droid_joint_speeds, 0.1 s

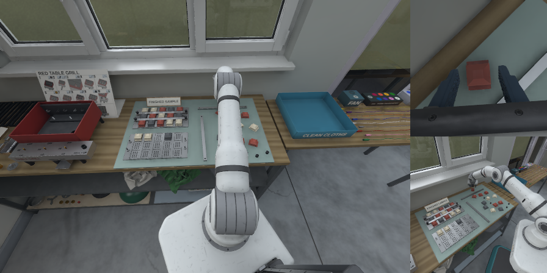R joints 28 70 53 -34 35 61, 739 -448 72, 21 -48 -85, -91 -42 1, 53. Torso joints 549. Base. Head -27 52. Camera -9 115 793, 55 -28 -79, -46 -89 0

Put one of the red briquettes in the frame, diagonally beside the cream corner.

[0.02, -0.09, 0.20, -0.06, -0.20, 0.00, 0.52, 0.000, 0.000, 0.000, 0.00, 0.00, 0.00]
